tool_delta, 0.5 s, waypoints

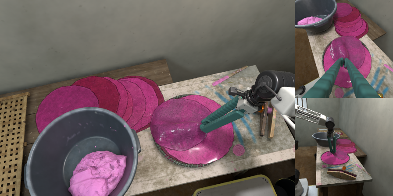R 191 1005 404, -38 92 7, 39 10 91, 2. Camera 1134, -8 87 49, 100 9 0

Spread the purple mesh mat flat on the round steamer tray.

R443503518495521497498
